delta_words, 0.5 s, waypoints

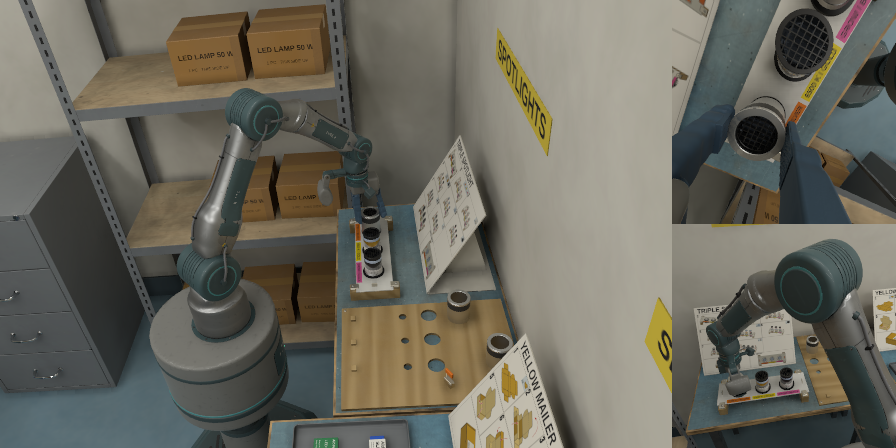R -32 1093 1484, -1 100 -1, -98 -1 -19, 59. Base. Camera 1183, -6 60 80, 99 10 0

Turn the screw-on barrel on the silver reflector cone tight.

R right 15 away 30 cw 67 close 9 B500499500
